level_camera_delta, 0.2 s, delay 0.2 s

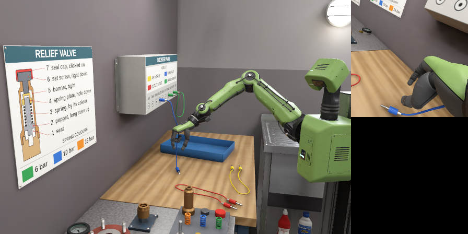R 19 473 1439, -15 96 -22, -95 -21 -25, 17, tips 15 25 124, 15 69 125, 7 44 74, -10 40 65. Base. Camera 599, 0 22 98, 100 -1 0

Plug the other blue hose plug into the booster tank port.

R499545500499500500501t500500500i500500500m500500500r500500500 B500500500
